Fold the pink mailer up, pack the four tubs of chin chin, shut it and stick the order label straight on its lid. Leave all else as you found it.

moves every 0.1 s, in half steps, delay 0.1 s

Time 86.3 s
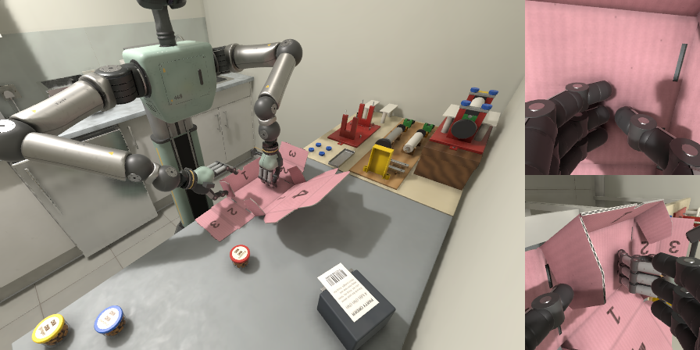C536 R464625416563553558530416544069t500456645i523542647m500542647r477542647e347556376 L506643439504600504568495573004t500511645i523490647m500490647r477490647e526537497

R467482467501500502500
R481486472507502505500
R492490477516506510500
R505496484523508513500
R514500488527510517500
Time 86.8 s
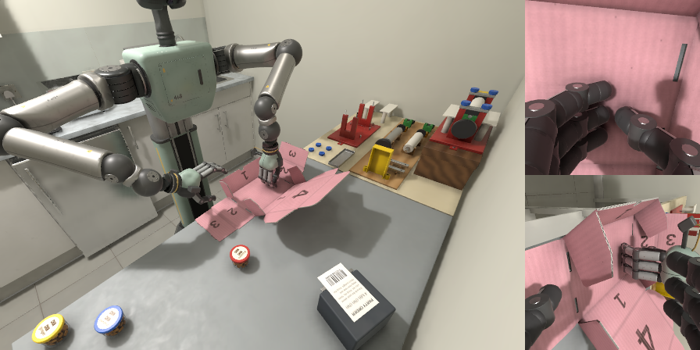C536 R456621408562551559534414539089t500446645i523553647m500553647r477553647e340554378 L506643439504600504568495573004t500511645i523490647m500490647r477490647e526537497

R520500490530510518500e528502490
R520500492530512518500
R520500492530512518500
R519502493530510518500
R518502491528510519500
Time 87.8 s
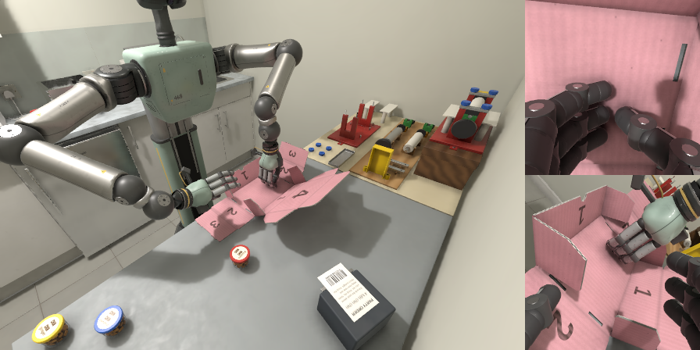C536 R465621403561535571565426481090t500446645i523553647m500553647r477553647e352560375 L506643439504600504568495573004t500511645i523490647m500490647r477490646e526537497

R520502492530512518500
R519502493530510518500
R519502493527510517500
R518502491527512517500 Lr500492504
R519500493530512518500
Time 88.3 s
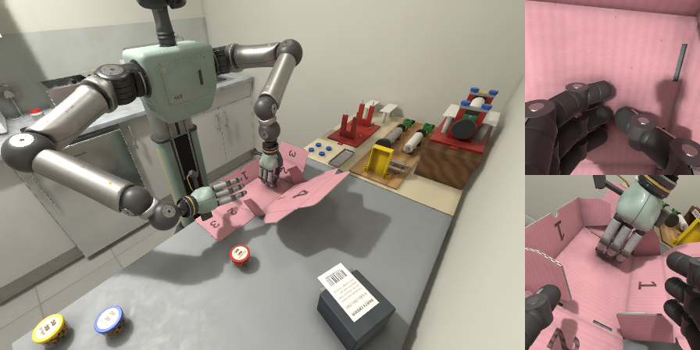C536 R470622400563526573573447456090t500446645i523553647m500553647r477553647e356566375 L506643439504600504568495573004t500511645i523490647m500490647r477490646e526537497

R519500493530512518500e510518502
R519502493530512518500
R519502493530510518500
R519502493530510518500
R517502493530512518500
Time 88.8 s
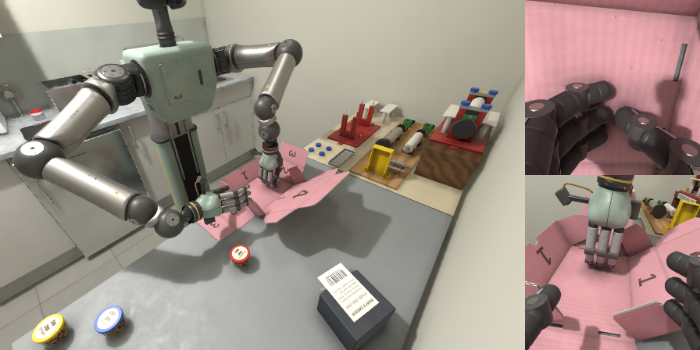C536 R475622398567516572574476437090t500446645i523553647m500553647r477553647e358571376 L506643439504600504569495573004t500511645i523490647m500490647r477490647e526537497

R517502493530512518500
R517500493526512516500
R512500496516508510500
hold
hold
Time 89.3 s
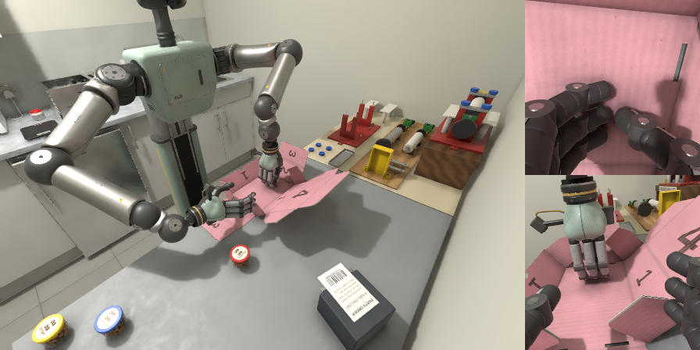C536 R479622396572509569569504427090t500446645i523553647m500553647r477553647e359578378 L506643439504600504569495573004t500511645i523490647m500490647r477490647e526537497

hold
Rt500497500i500503500m500503500r500503500
Rt500484498i500516498m500516498r500516498
Rt500468491i500529493m500529493r500533492
Rt500461484i500541485m500541485r500538487
Rt500466483i500535483m500535483r500534484
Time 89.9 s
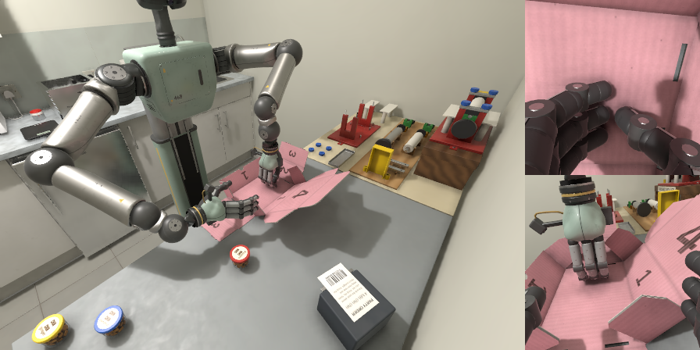C536 R479622396572509568568504427126t500426642i523573644m500573644r477575643e359578378 L506643439504600504569495573004t500511645i523490647m500490647r477490647e526537497

Rt500478486r500520487
Rt500488491r500510493
hold
Rt500496496
R512502510t500503503i500496503m500496503r500495503
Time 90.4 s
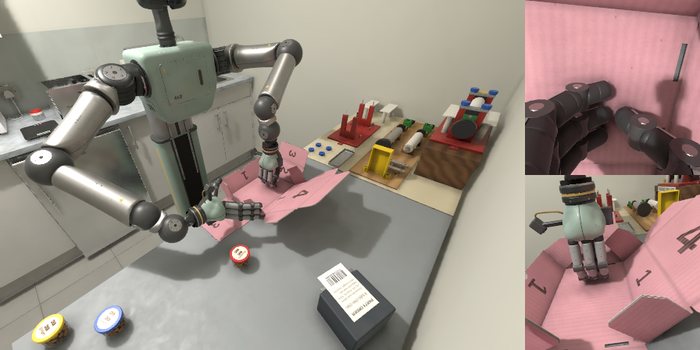C536 R479622396572509568568504427126t500399626i523601629m500601630r477603629e359578378 L506643439504600504569495573004t500511645i523490647m500490647r477490647e526537497

R528506528t500505505i500494504m500494504r500494504 L500524504
R537510541498500501500
R534512543499500503500t500502501i500500499m500500499r500501499
R516510539498500501500t500505503i500499501m500499501r500498501
R491508534t500501501i500499500m500499500r500497501 Lr500492503
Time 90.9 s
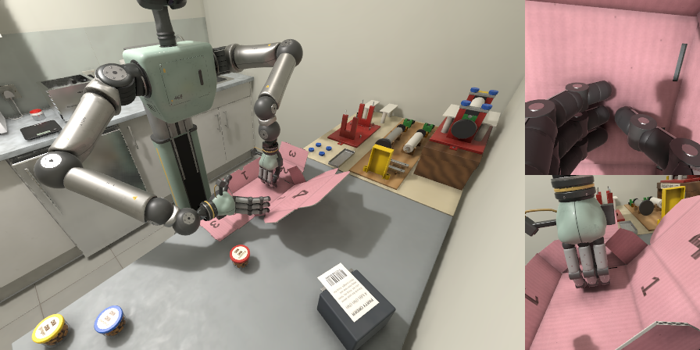C536 R486624404572510569568504427126t500403630i523596632m500596632r477598632e363581378 L506643439504600504569495573004t500511645i523490647m500490647r477490647e526537497

R474502532495498496500e478492500
R469498532494496492500e475486500
R470496534495496494500
R471500535495496494500
R471506535495496494500r500501500
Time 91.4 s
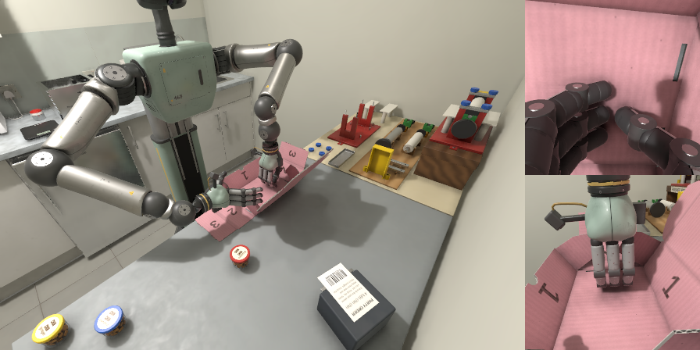C536 R479624413571509569570497429126t500403631i523594634m500594634r477594633e357579379 L506643439504600504569495573004t500511645i523490647m500490647r477490647e526537497

R472512533494496492500
R478518527489496488500
R486526521482496482500
R492528511481498481500r500498501
R497524506484498481500r500497502
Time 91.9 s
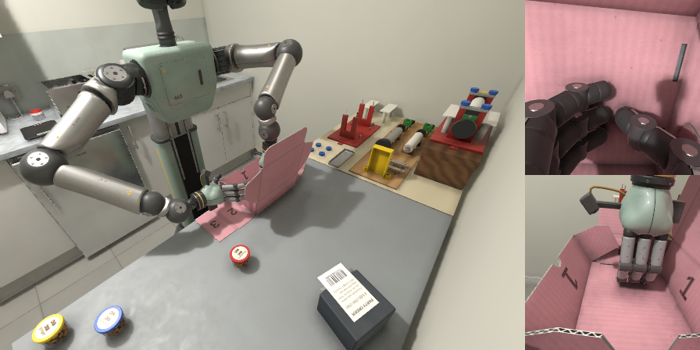C536 R472629420570509571571479433126t500403631i523594634m500594634r477597632e353579380 L506643439504600504568495573004t500511645i523490647m500490647r477490647e526537497

R499516503489498488500t500502502i500496503m500496503r500496502 Lm500489503
R500506500i500492505m500492505r500493504
R500500496t500502501i500489507m500489507r500490506
Ri500489508m500489508r500489508
R502500495i500489507m500489507r500488508 Lm500490504
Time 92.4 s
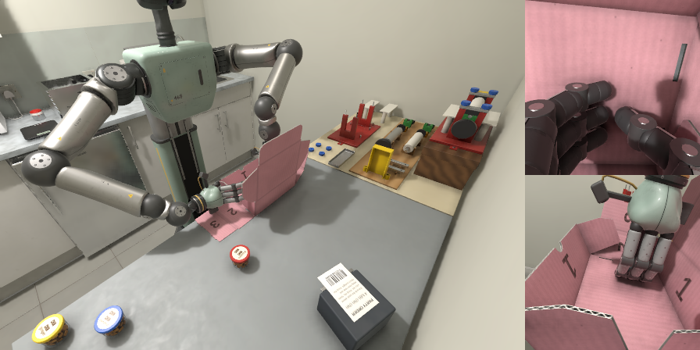C536 R472631420570509571569469435126t500405632i523586639m500586639r477591636e353580380 L506643439504600504569495573005t500511645i523490647m500489646r477490647e526537497

R502498495502498504500i500490506m500490506r500488508
R501498497i500495503m500495503r500487508
R501500497i500496502m500496502r500494503
R501500497r500493503 Lm500491504
R502500495t500501501i500499500m500499500r500498501
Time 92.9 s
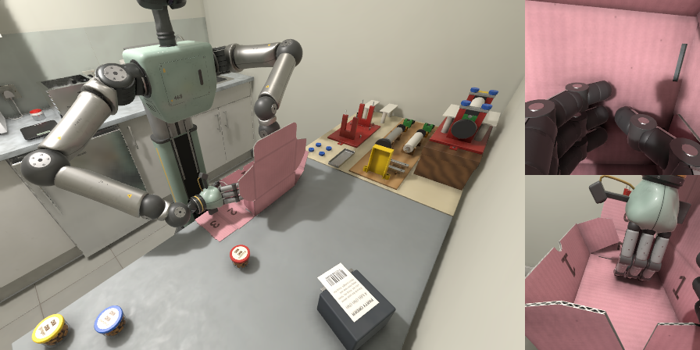C536 R471631418570509571570469436126t500406632i523576646m500575646r477579644e354580380 L506643439504600504569495573005t500511645i523490647m500489647r477490647e526537497

R502500495t500504503i500499501m500499501r500497502
R503498496504498503500t500508505i500496502m500496502r500495503
R501498497t500508505i500495502m500495502r500493503 Lr500493503
R501500497t500507505 Lm500492504
R503500496t500505503i500497501m500497501r500494502
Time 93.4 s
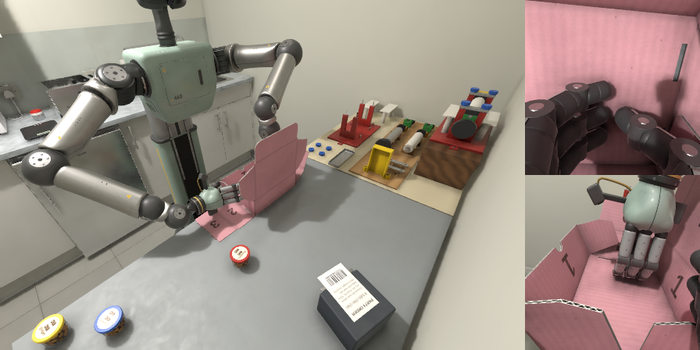C536 R471630417569509572571471436126t500412636i523571647m500571648r477576646e354579380 L506643439504600504568495573005t500511645i523490647m500489647r477490647e526537497

Rt500504503i500497501m500497501
R504502500t500505503i500496500m500496500r500494502
R506502499t500505503r500494502
Rt500509506i500493500m500493500r500490502 Lm500492504
R504500498t500512507i500491500m500491500r500488501
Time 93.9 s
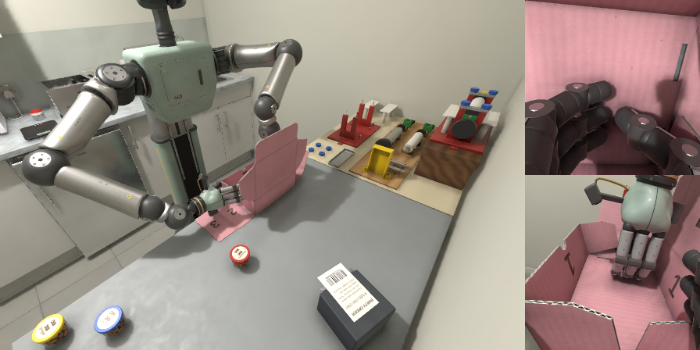C536 R472630416569509572571470436126t500416640i523566648m500566648r477571647e354579379 L506643439504600504569495573004t500511645i523490647m500489647r477490647e526537497

R504502498t500512506r500489501
R506502499t500507503i500497499m500497499r500494500
R507500501500500500500t500505502i500498499m500498499r500495500 Lm500492504
R507500501t500504502i500498499m500498499 Li500488504
R507502501501500502500t500505502r500496499
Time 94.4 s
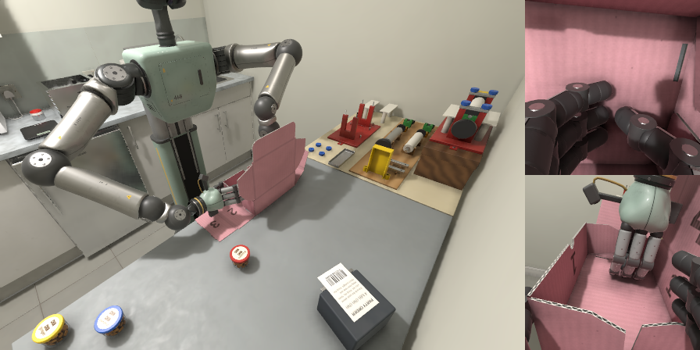C536 R472630415569509572571470436115t500425645i523557647m500557648r477560647e355579379 L506643439504600504569495573004t500511645i523490647m500489647r477490647e526537497

R507506501 Lm500493504
R504512500t500505502i500498500m500498500r500497500
R503516501501500502500t500506502i500497500m500497500r500496500
R504518500t500507502i500497500m500497500
Rt500508502i500496500m500496500r500494501
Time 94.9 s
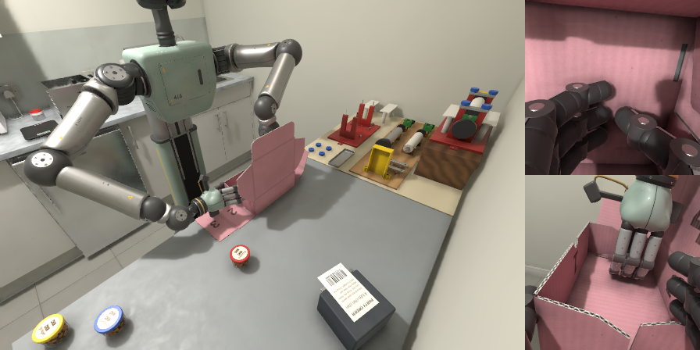C536 R473630416568509573571469437108t500428646i523554647m500554647r477558646e356580379 L506643439504600504568495573004t500511645i523490647m500489647r477490647e526537497

Rt500509502i500495500m500495500r500492501
Rt500508501i500495500m500495500
Rt500508501i500495500m500495500r500491501 Lr500492503
Rt500508500i500495500m500495500r500490501
R502514499t500508500i500495500m500495500r500489501
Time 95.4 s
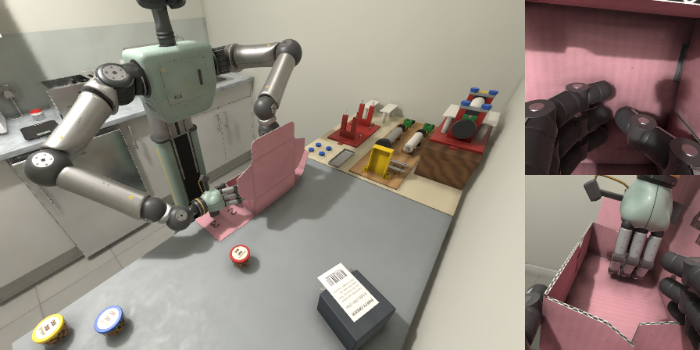C536 R473631416568509572571467437094t500436647i523547647m500547647r477556646e356580379 L506643439504600504568495573004t500511645i523490647m500490647r477490647e526537497

Rt500509500i500495500m500495500r500488501 L498510505t500503500i500485503m500490503r500489503
Rt500508500r500487501 L493468508t500506500i500481503m500486503r500485503
Rt500505500i500499500m500499500r500489501 L492426515496500502500t500502500i500487502m500490502r500490502
Rt500502500 L509402527488500502500t500504501i500500499m500498499r500499499e527438569
Rt500501500i500502500m500501500r500490501 L528404542480500506500t500503500i500508497m500505497r500505497e538444602
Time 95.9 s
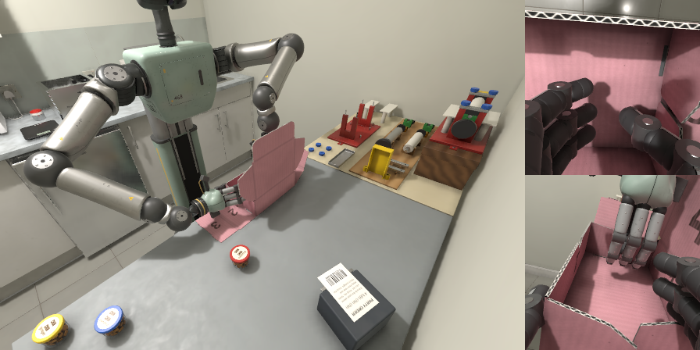C536 R473631415569509572570467437087t500438646i523543647m500542647r477556646e356580379 L505633441503600502568497573019t500515645i523475649m500479649r477478649e527532500

Rt500501500m500502500 L543418548477502512500t500506500i500505497m500502497r500502497
Rt500501500r500491501 L552434552475502517500t500508500i500499499m500496499r500497499
Rt500501500 L557448554475502522500t500511500i500493500m500491500r500492500
Rt500501500 L558460555475502526500t500512500i500490500m500489500r500489500
L558466555475502526500t500512500i500489500m500489500r500488500
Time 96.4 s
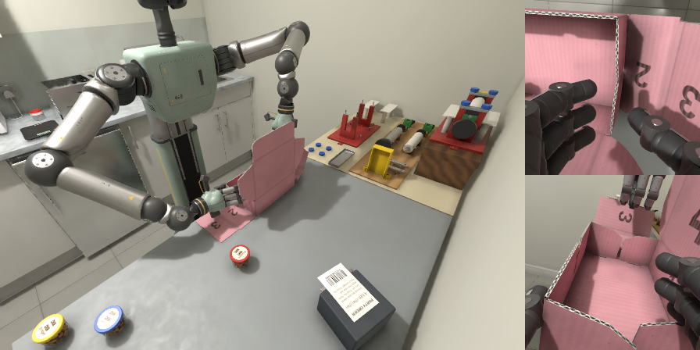C536 R473631415569509572570467437090t500436645i523544647m500544647r477556646e356580379 L517614454488597479568523570030t500524645i523476647m500476647r477477647e537525536

Rt500501500 L556472555475502526500t500512500i500488500m500488500r500488500e497528619
Ri500501499m500501499 L551484550476502528500t500511500i500489500m500489500r500489500
L545496547476502528500
Ri500501500m500501500 L542510546476500528500t500505500
L539516540476500528500
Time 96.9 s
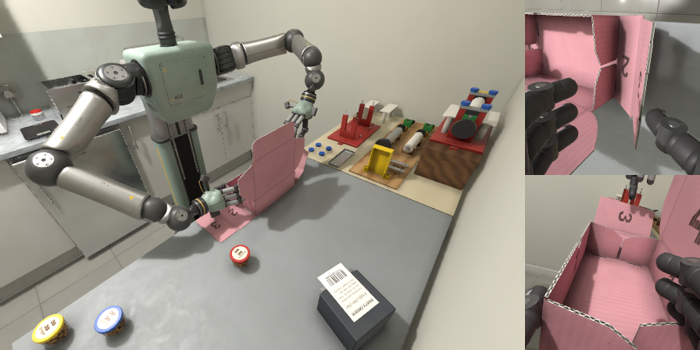C536 R473631415569509572570467437091t500436645i523545646m500545646r477556646e356580379 L530608467463583458559556559059t500539645i523462647m500462647r477462647e537535568

L539518540476500528500
L535522536476500528500
L523542526476500528500
L513564516477500525500
L505584504476500524500
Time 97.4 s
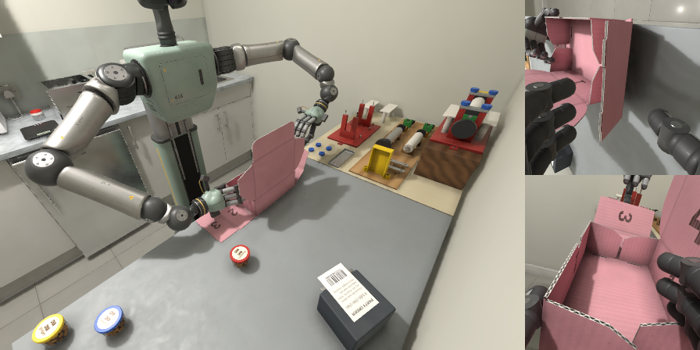C536 R473631415569509572570467437092t500436645i523545647m500545647r477556646e356580379 L539616476443558442540581543061t500540645i523461647m500461647r477461647e534545578

L494588492479500520500
L477570478484500513500
L464542465488498511500
L455510456489498510500
L453488453489500510500e501518488
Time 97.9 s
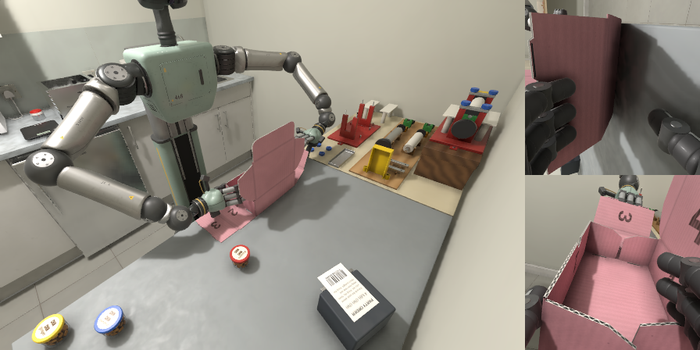C536 R473631415569509572570467437092t500436645i523545647m500545647r477556646e356579379 L534633471435538434526592528062t500540645i523461647m500461647r477461647e536559573

L455478453488500511500e502516487
L456476455486498512500
L457478457486498512500
L460484458488500511500
L461490460491500509500
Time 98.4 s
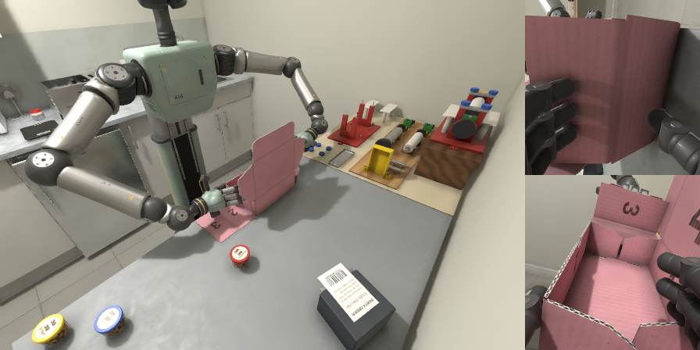C536 R473631415569509572570467437092t500436645i523545647m500545647r477556646e356580379 L521627458432523431516597517062t500540645i523461647m500461647r477461647e535565571

L465496464494500505500
L481498481
hold
L497500499
hold
L496500497504500498500i500501500m500501500r500501500
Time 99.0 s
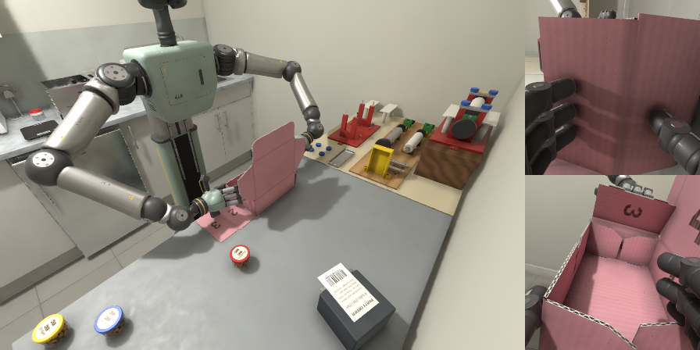C536 R473631415569509572570467437092t500436645i523545647m500545647r477556646e356580379 L516626453431518430512598514062t500541645i523461647m500461647r477461647e535569568

L492500493514498488500
L487500489523498479500
L486500490527500474500
L486502491527500474500t500498500i500502500m500502500r500502500
L488504490527500474500t500495500r500503500e512460476
